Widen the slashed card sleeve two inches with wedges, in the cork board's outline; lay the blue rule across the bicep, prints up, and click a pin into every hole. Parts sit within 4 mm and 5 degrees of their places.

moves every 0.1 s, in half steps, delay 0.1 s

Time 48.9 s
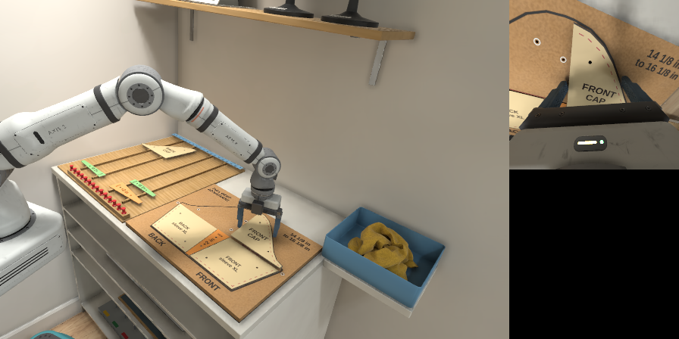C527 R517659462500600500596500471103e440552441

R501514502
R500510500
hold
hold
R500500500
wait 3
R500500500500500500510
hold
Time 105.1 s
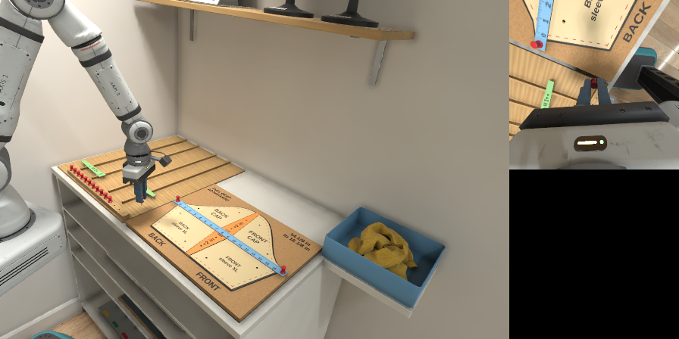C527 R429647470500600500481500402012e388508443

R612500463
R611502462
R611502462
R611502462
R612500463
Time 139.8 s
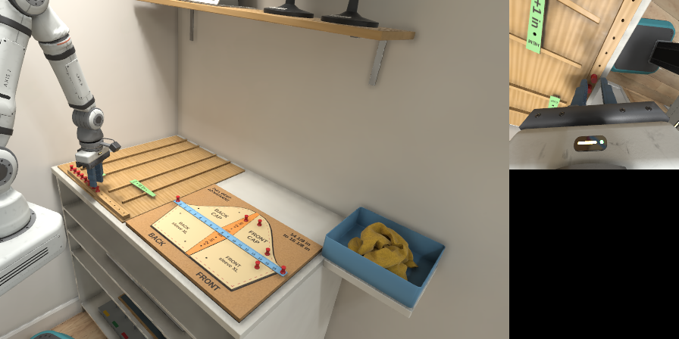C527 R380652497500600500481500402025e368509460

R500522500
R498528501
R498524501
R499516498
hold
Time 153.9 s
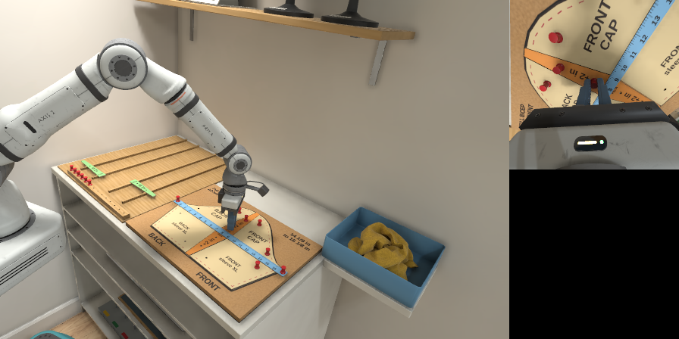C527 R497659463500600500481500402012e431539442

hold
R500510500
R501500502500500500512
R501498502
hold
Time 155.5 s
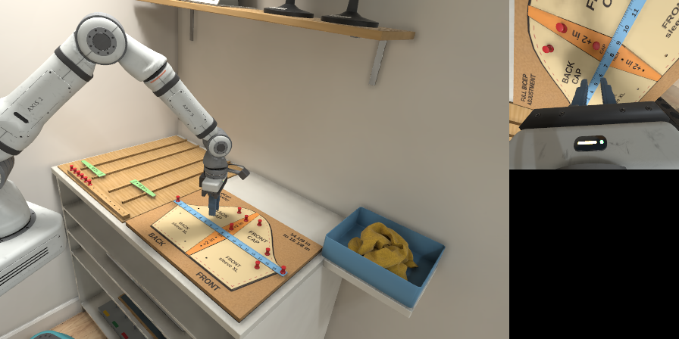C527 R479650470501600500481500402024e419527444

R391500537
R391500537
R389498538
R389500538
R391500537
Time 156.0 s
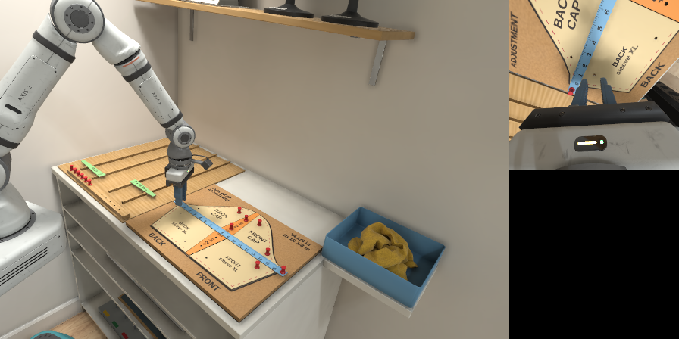C527 R452650479501600500481500402024e405518448

R390500535
R391498537
R391500537
R391500537
R391500537
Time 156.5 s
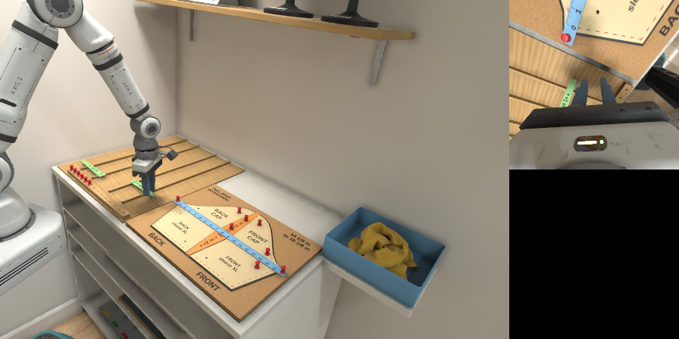C527 R424650488501600500481500402024e391512453

R391500537
R391500537
R391500537
R389498538
R391498540
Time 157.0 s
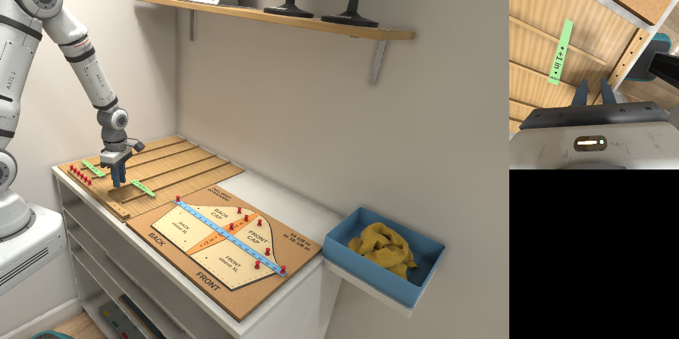C527 R397650497501600500481500402024e377509458

R392500539
R395504536
R413510529
R436516523
R467514514
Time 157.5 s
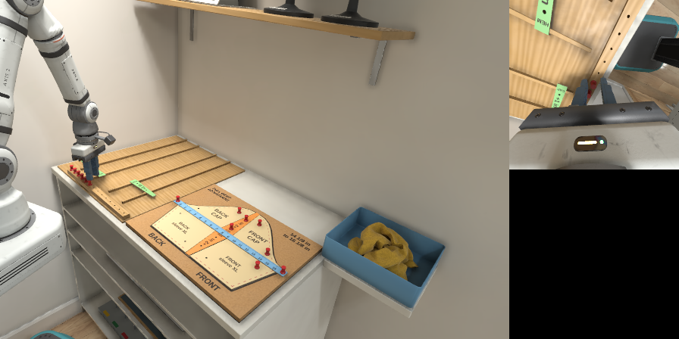C527 R372651505501600500481500402024e364509463

R488506507
R498500501
hold
hold
R500510500
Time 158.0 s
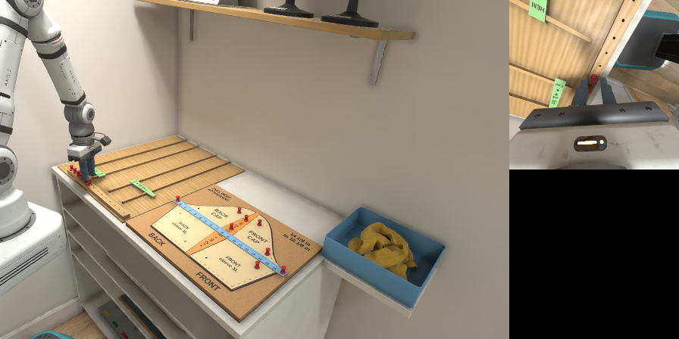C527 R369652506501600500481500402024e362510465

R500522500
R500528500
R499526498
R499516498
hold
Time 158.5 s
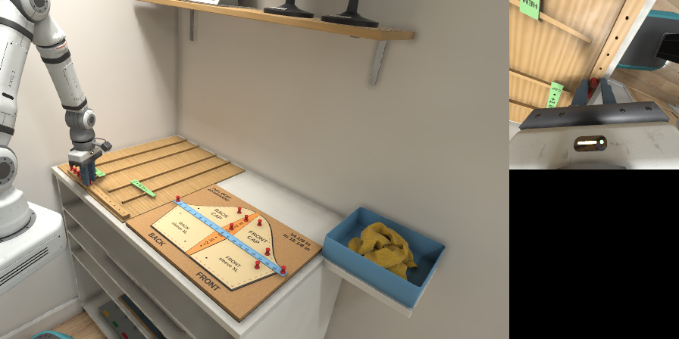C527 R369657506501600500481500402024e363513470

hold
R500498500500500500476
hold
hold
hold
hold
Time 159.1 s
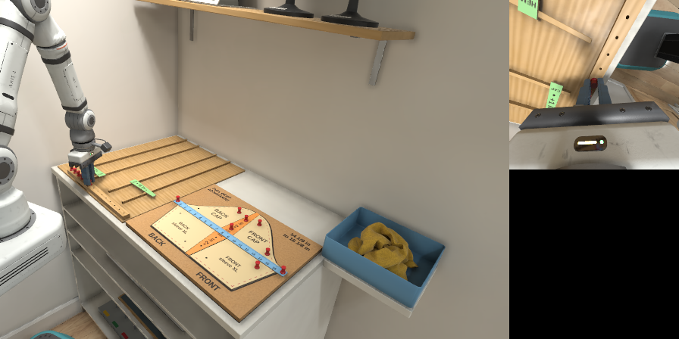C527 R369657506501600500481500402012e363513470

hold
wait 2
R503472497
R513444494
R544438477
R575456462
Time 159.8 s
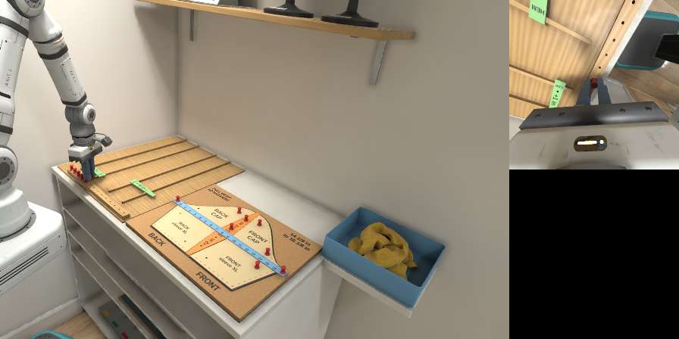C527 R371651506501600500481500402012e363510465

R597480455
R603492452
R605500451
R606500450
R606500450
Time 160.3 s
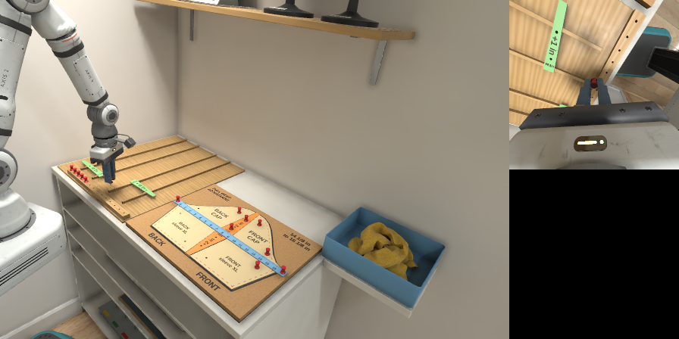C527 R395647494500600500481500402012e372507454

R606500450
R606500450
R606502450
R606502450
R606502450
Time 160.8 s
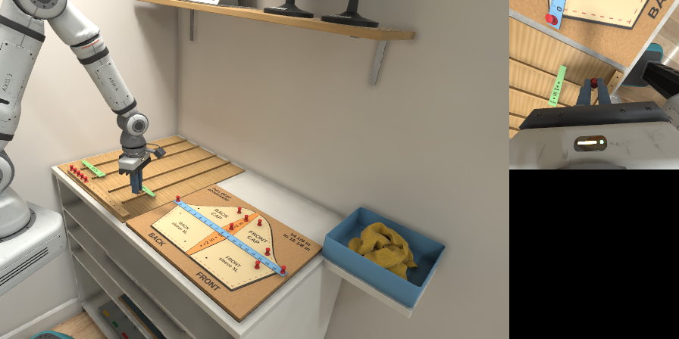C527 R421647482500600500481500402012e384508449

R606500450
R607500451
R606500453
R605502451
R606502450
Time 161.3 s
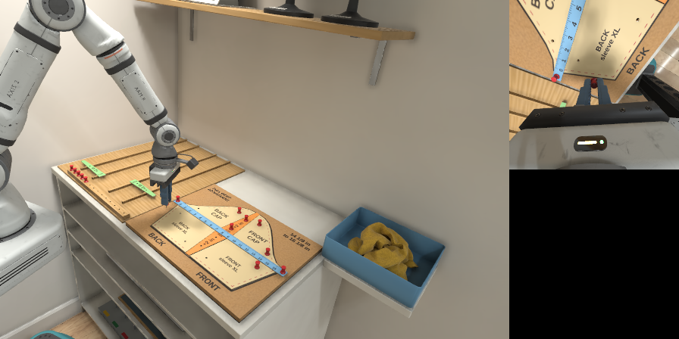C527 R447646470500600500481500402012e398512443

R606500450
R605500451
R605500451
R602506451
R594512454
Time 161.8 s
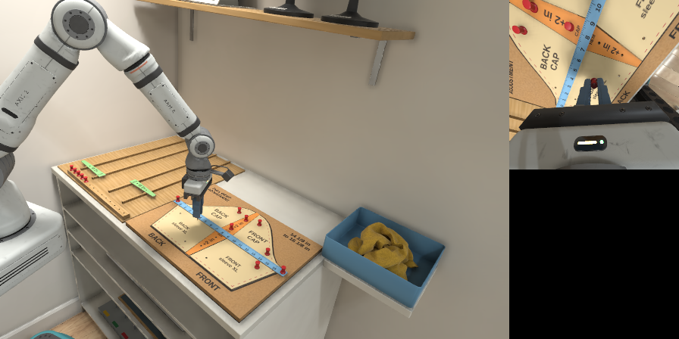C527 R474647457500600500481500402012e412519438

R569526467
R539536481
R515528493
R504512499500500500500
hold
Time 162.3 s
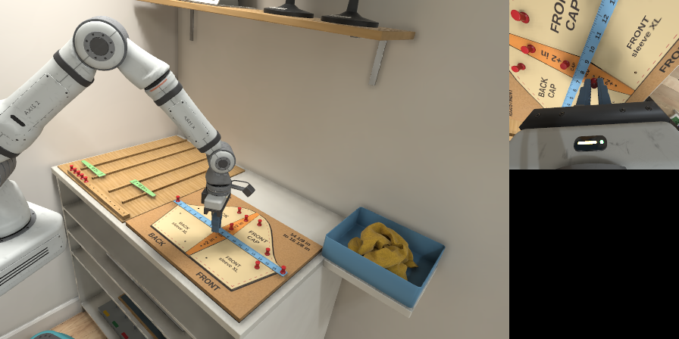C527 R486653451500600500481500402012e423528435

hold
hold
R500510500
R500520500
R500528500
R500530500
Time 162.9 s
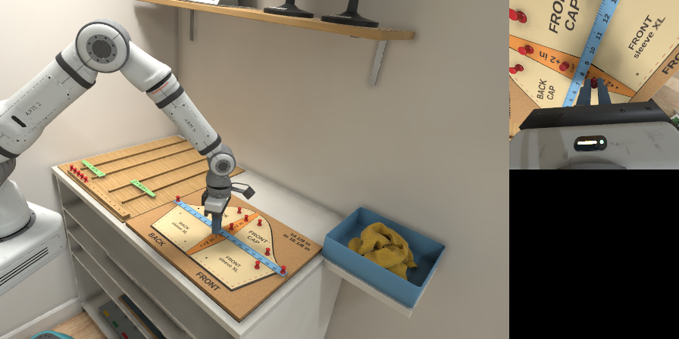C527 R486655452500600500481500402012e424529435

R499530498
R499530498
R499526498
hold
hold
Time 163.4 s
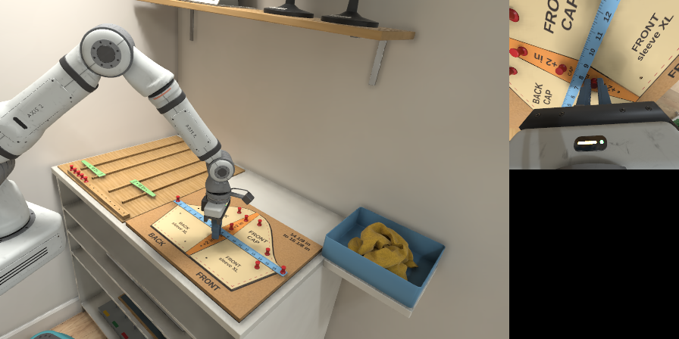C527 R486659451501600500481501402012e426531436

R498508501
R498500501498500501512
R500498503
hold
hold
hold
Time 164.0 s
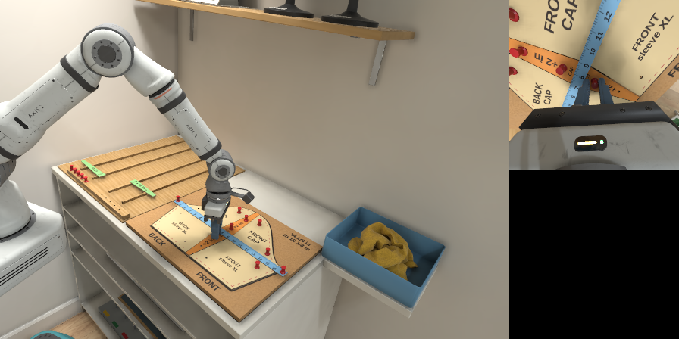C527 R486659452500600500481500402021e426531436

hold
R499494498
R494472502
R482448507
R451448525
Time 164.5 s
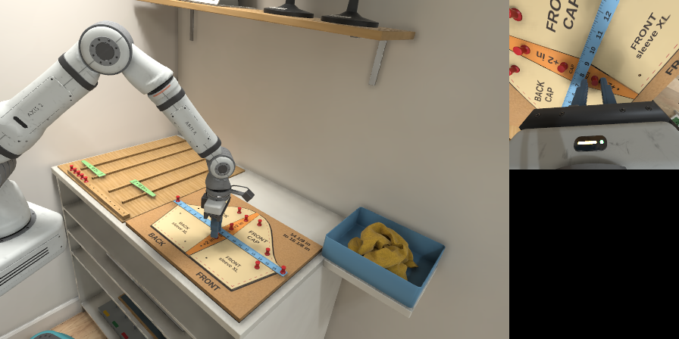C527 R486655452500600500481500402024e425530436

R418468541
R398488552
R395496552
R394500550
R394500550
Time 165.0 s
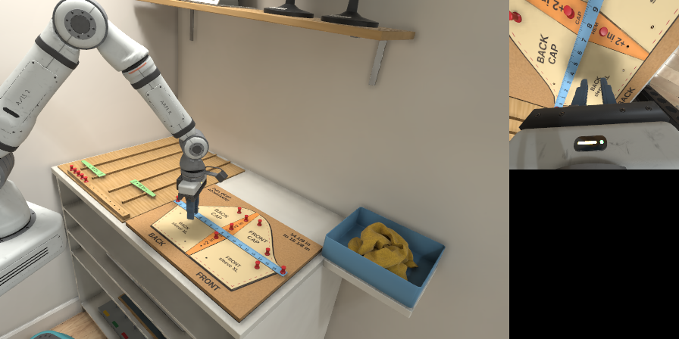C527 R464650462501600499481500402024e411519440

R395500552
R395500552
R395500552
R395500552
R395500552
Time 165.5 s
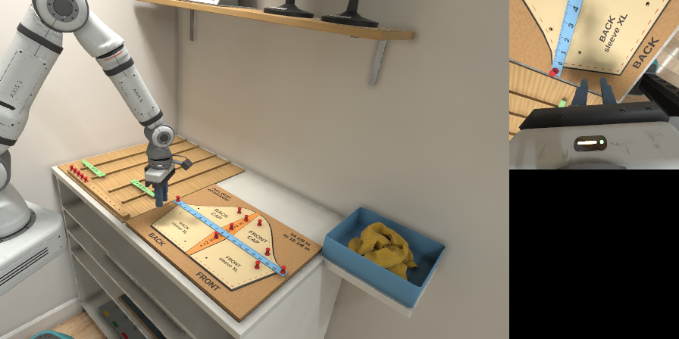C527 R438650475501600499481499402024e397513446

R395500552
R395500552501500502500
R395498552
R395500552
R395500552
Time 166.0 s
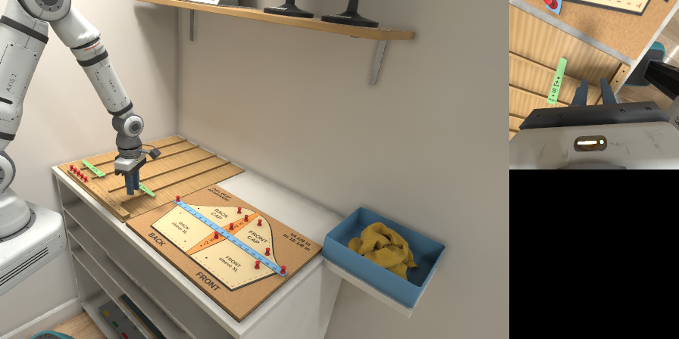C527 R412650488501600499481500402024e384509453

R396500553
R396500553
R395500552
R395500552
R396500553
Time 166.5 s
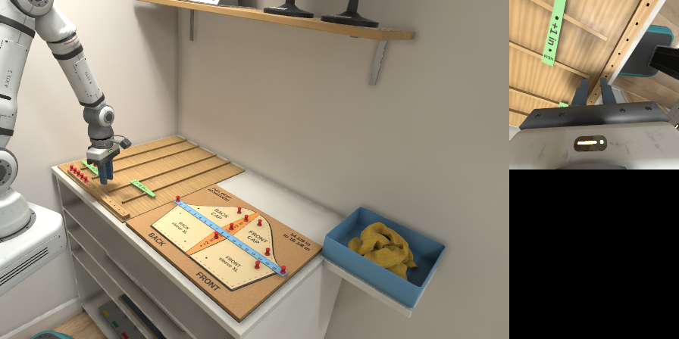C527 R385650500501600499481500402024e371509459

R399502554
R416510545
R438516532
R467514516
hold
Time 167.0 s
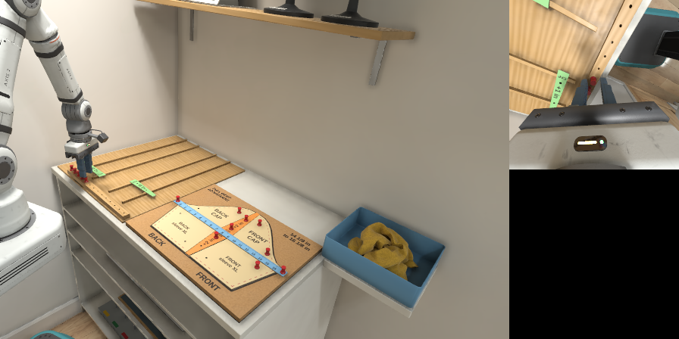C527 R365652510501600499481499402024e360511466

hold
hold
hold
R500510500
R500522500
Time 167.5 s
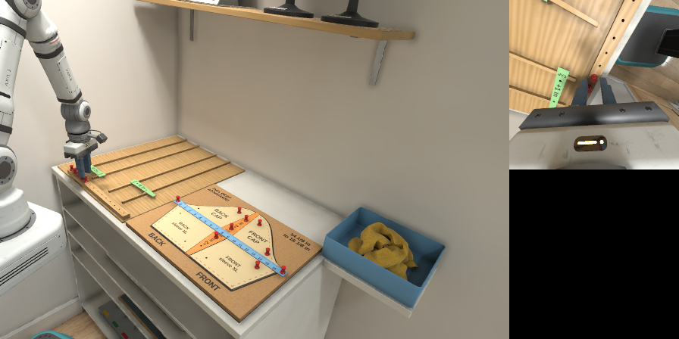C527 R364652511500600500481500402024e359511467

R498528501
R498526501
hold
R502506499
hold
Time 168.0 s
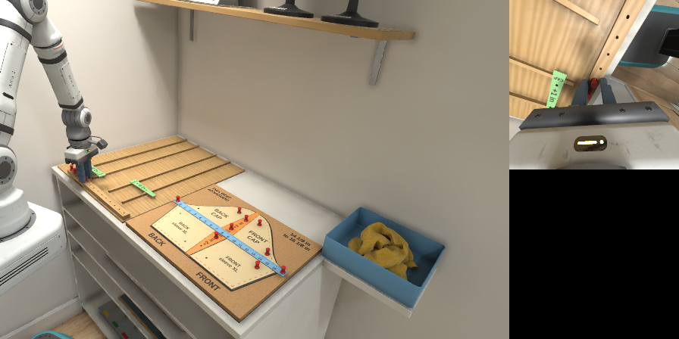C527 R364658511500600500481500402024e360514472

R500500500500500500476
hold
hold
hold
hold
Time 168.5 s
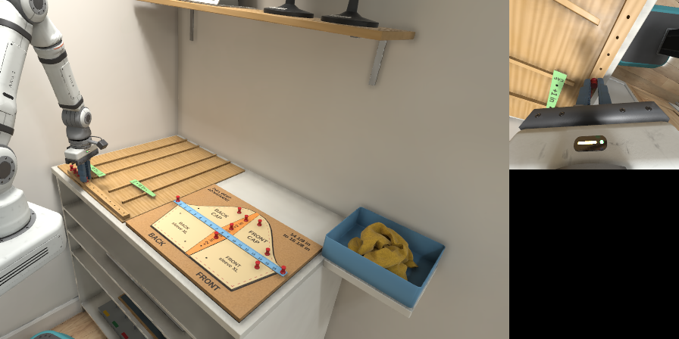C527 R364658511500600500481500402012e360514473

hold
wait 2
R503470497
R514442491
R540438470
R569458449
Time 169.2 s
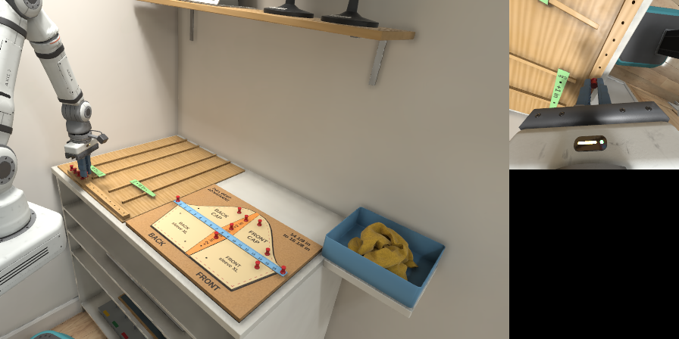C527 R366650510500600500481500402012e360511467

R590480437500500500500
R598492433
R597500432
R597500432
R597500432
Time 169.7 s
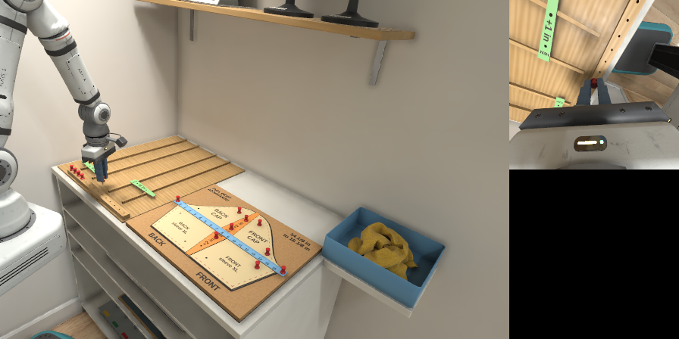C527 R388647494499600501481500402012e369506454

R598500431
R598502431
R598502433
R597502432
R597500432
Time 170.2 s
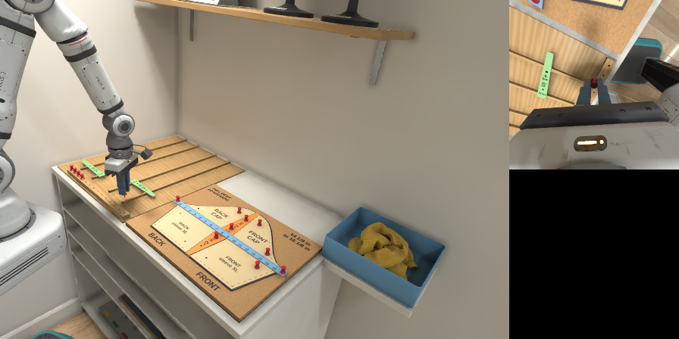C527 R412647478500600501481501402012e380506446

R599500432
R599500432
R599502432
R598502431
R598500431
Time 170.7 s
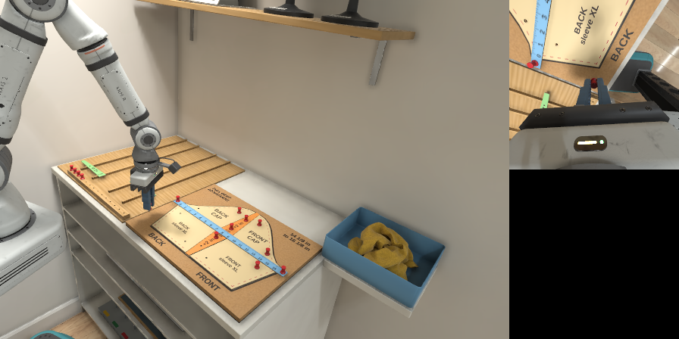C527 R436647461500600501481501402012e392508439

R599500432
R598500433
R598502433
R598502433
R598502433
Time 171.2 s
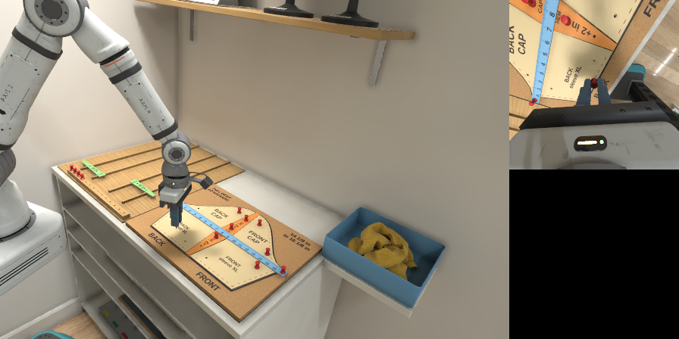C527 R461646444500600501481501402012e404513431

R595504433
R589512438
R564526455
R537538475
R515530490
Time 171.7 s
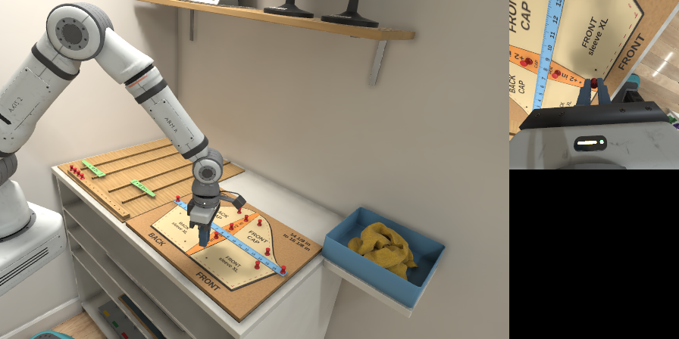C527 R481650430500600501481501402012e418522424

hold
hold
hold
R498500501
hold
hold
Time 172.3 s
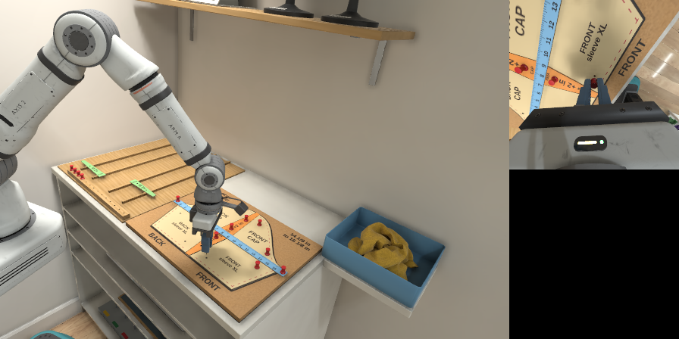C527 R482653429500600500481500402012e421524424

R500510500
R502522499
R502528499
R502528499
R500528500
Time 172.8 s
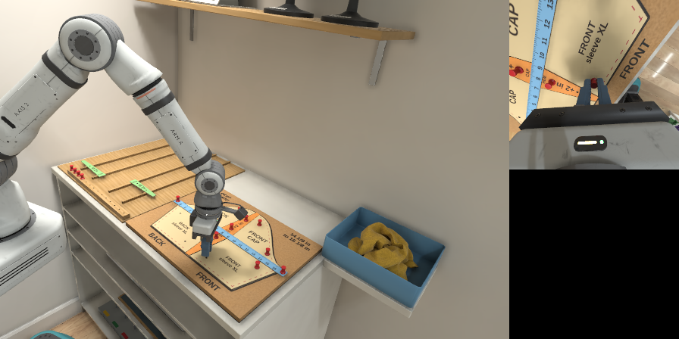C527 R482657429500600500481500402012e423526424

R500530500
R500526500
hold
hold
R500508500
R498500501498500501512
